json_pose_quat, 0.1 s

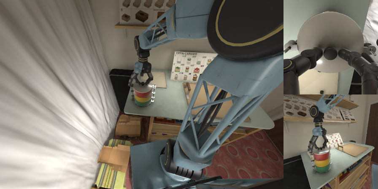R 559 84 221, -1 0 -100, 30 95 0, 30, tips 0 -28 176, 30 97 175, 0 25 178, -30 98 175. Base. Camera 18 189 696, 66 -12 -74, -18 -98 0
{"arm": {"position": [0.559, 0.084, 0.221], "rotation": [0.006, -0.153, -0.988, 0.001], "gripper": 0.030, "thumb": [0.000, -0.028, 0.176], "index": [0.030, 0.097, 0.175], "middle": [0.000, 0.025, 0.178], "ring": [-0.030, 0.098, 0.175]}, "base": [0.000, 0.000, 0.000]}

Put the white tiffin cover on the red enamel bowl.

{"arm": {"gripper": 0.039, "thumb": [0.000, -0.032, 0.176], "index": [0.030, 0.116, 0.164], "middle": [0.000, 0.030, 0.178], "ring": [-0.030, 0.119, 0.161]}}
